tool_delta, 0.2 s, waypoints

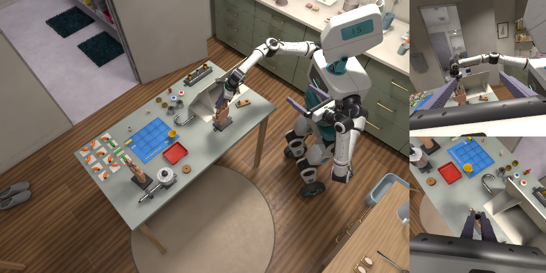R -14 1301 1089, -43 90 1, 4 0 100, 17. L 386 1053 931, -54 11 84, 84 2 54, 128. Base. Camera 1526, -6 83 55, 100 7 0

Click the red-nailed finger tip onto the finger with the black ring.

R495500510500498500483 L499497501500500500500 B500500500
